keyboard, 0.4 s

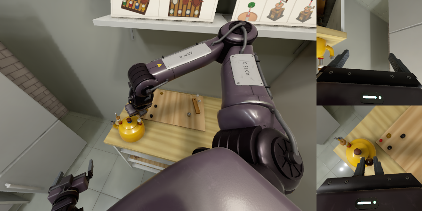R -110 439 346, -25 90 36, 81 0 58, 22. L -380 563 110, -43 47 77, -89 -9 -44, 110. Base. Head -35 48. Camera 649, 0 74 67, 100 0 0

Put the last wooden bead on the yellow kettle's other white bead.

R> d1 f39 s1 x22 L> s1
